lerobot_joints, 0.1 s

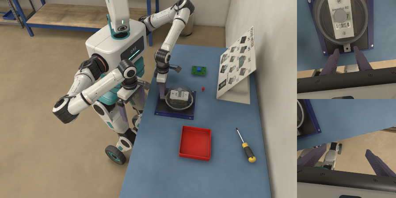R joints 109 63 -78 121 -66 110 -118, 340 -270 195, 0 0 -100, 0 -100 0, 128. L joints 126 8 -114 109 -59 65 -71, 342 -5 82, 0 1 -100, 39 -92 -1, 47. Torso joints 323. Base. Camera 831 -786 1057, -41 53 -75, 82 57 -5
{"right_j1.pos": 109.3, "right_j2.pos": 63.5, "right_j3.pos": -77.5, "right_j4.pos": 120.9, "right_j5.pos": -66.2, "right_j6.pos": 110.0, "right_j7.pos": -117.5, "right_grip.pos": 100, "left_j1.pos": 126.0, "left_j2.pos": 7.9, "left_j3.pos": -114.3, "left_j4.pos": 109.2, "left_j5.pos": -59.2, "left_j6.pos": 64.5, "left_j7.pos": -70.9, "left_grip.pos": 37, "t1.pos": 322.7, "forward.pos": 0.0, "left.pos": 0.0, "turn_left.pos": 0.0}

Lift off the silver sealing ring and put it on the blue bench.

{"right_j1.pos": 109.2, "right_j2.pos": 63.5, "right_j3.pos": -77.5, "right_j4.pos": 121.0, "right_j5.pos": -66.2, "right_j6.pos": 109.9, "right_j7.pos": -117.5, "right_grip.pos": 100, "left_j1.pos": 124.2, "left_j2.pos": 6.9, "left_j3.pos": -115.7, "left_j4.pos": 109.9, "left_j5.pos": -61.5, "left_j6.pos": 61.9, "left_j7.pos": -69.3, "left_grip.pos": 37, "t1.pos": 322.8, "forward.pos": 0.0, "left.pos": 0.0, "turn_left.pos": 0.0}
